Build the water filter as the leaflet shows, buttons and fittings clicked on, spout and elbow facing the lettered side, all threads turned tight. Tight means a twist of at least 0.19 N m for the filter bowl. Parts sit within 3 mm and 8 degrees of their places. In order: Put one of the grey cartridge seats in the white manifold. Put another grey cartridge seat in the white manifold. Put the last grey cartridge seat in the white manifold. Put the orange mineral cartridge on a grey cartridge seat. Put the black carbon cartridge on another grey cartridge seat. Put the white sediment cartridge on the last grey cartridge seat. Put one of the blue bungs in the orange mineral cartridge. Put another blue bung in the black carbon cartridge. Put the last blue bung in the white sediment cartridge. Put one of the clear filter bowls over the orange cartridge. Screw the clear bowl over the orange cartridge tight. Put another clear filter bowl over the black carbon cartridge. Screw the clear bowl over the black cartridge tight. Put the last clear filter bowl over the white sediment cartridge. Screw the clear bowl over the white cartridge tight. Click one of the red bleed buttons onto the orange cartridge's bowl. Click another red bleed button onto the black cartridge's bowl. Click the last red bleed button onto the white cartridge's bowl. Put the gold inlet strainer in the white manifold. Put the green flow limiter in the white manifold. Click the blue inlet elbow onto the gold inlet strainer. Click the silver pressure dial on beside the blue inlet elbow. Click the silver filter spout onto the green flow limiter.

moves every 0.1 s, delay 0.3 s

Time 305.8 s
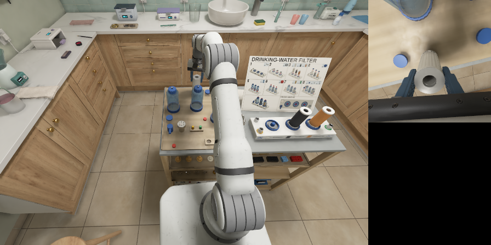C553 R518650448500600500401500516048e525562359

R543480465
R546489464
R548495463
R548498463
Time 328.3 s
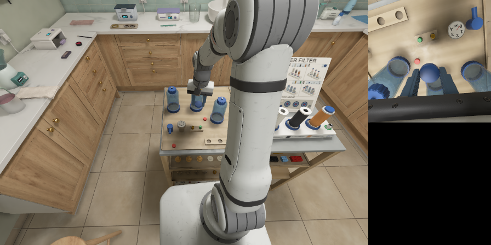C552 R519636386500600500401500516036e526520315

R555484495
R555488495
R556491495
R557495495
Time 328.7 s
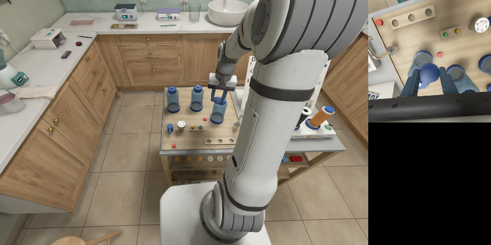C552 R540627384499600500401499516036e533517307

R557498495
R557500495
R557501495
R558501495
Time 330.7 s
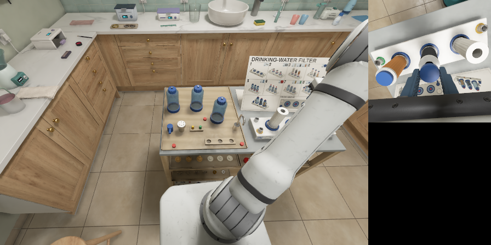C552 R641626373500600500401500516036e577532315

R500507500
R500513500
R500516500
R500513500
R500511500
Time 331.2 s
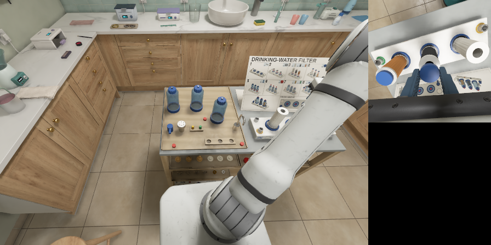C552 R641627374500600500401500516036e578533315

R500510500
hold
R500502500
R500501500
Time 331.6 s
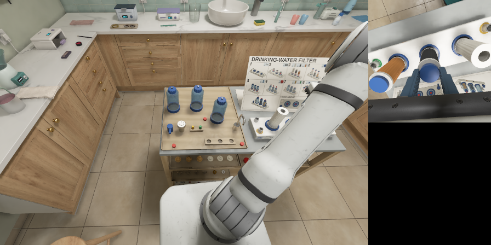C552 R641633374500600500401500516036e579534317

hold
hold
hold
R500500500500500500511
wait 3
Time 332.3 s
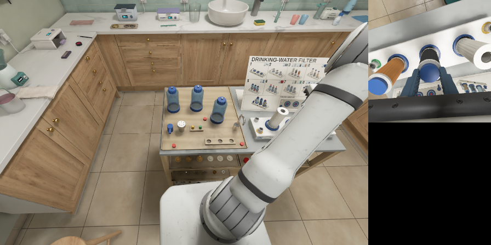C552 R641634374500600500401500516036e579535317

hold
hold
R500489500
R498479501500500500507
R487474505501502500500
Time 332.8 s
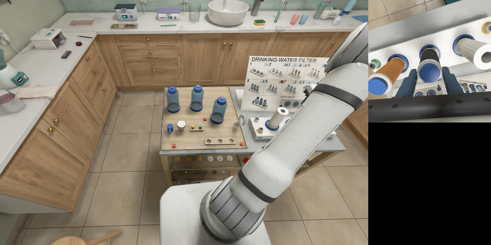C552 R641634374500600500401500516047e579535317

R474478510500503500500
R460487517500505500500
R451495521500506500500
R447500522500506501500
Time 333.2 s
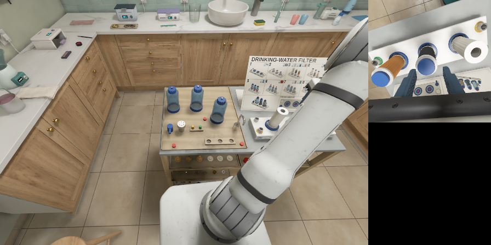C552 R638627375500600500402500518054e577532316

R446500523500506501500
R446500523500506500500
R446499523500506500500
R446500522500506500500
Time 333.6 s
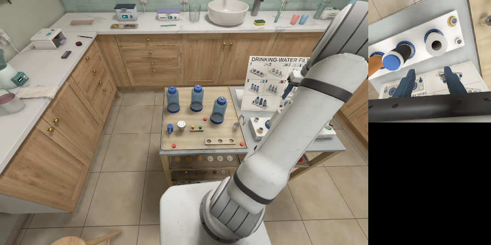C552 R619624383500600500403500525054e567528316

R447500523500506501500
R447500523500506501500
R447499523500506501500
R446500522500507500500
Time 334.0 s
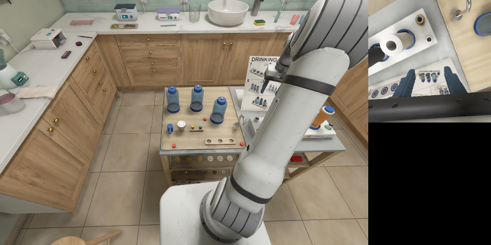C552 R597624393501600500406501534054e557526319

R446500522500507500500
R446500523500506501500
R447500523500506501500
R447500523500506501500
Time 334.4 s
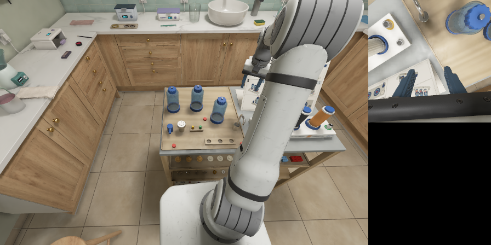C552 R575624402501600500409501542054e549525322

R447500523501506500500
R447500523501506500500
R447499522500506500500
R446500522500506501500
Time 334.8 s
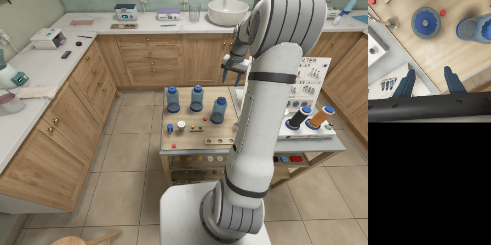C552 R556624411500600500413500549054e541527327

R446501523500506501500
R447504522500508501500
R448508522500508500500
R449515522500507500500
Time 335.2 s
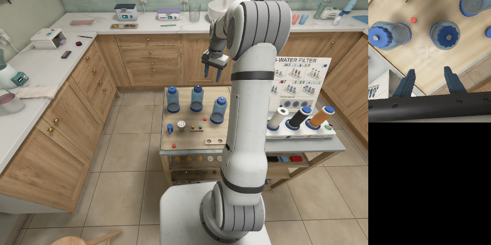C552 R532624421500600500418500557054e532531333

R451522521501505500500
R455529519501504501500
R459535518501503501500
R462539517500504500500
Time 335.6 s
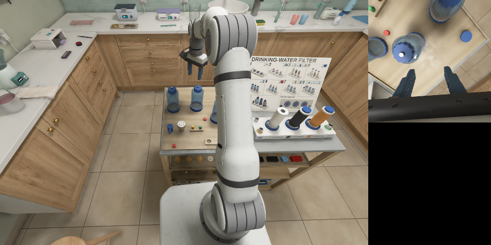C552 R511629430501600499424501565054e523539342

R463542516500504500500
R465541514500504500500
R468538513501503501500
R475530511501503501500
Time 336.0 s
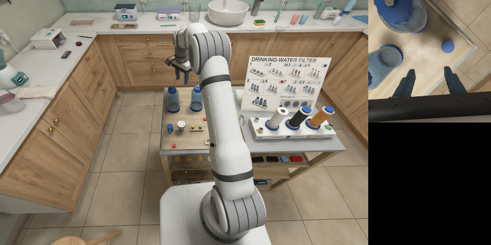C552 R494643438501600499428501569054e514551351

R484521507
R492510503
hold
R500500500
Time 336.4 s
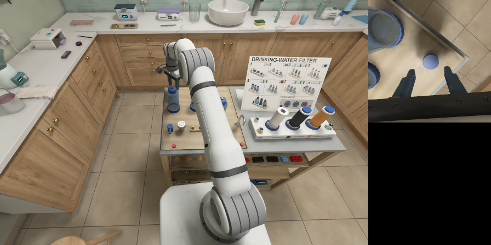C552 R483657443500600500431500573054e507566358

hold
hold
R501508498
R502517496
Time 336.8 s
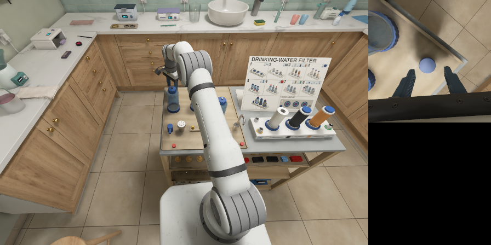C552 R481659443500600500431500573054e505568359

R502523497
R501520499
R501513499
hold
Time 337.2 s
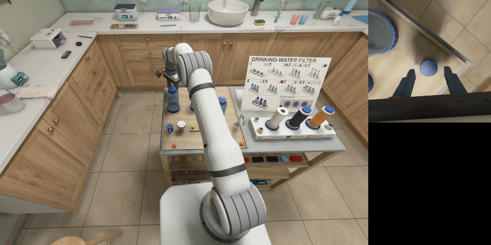C552 R482664442500600500431500573054e506569359

R500499500
R500499500500500500475
hold
R500500500
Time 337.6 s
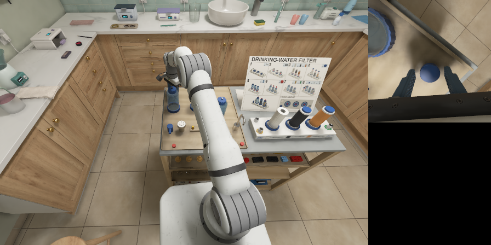C552 R482668442500600500431500573054e505571360

hold
hold
hold
hold
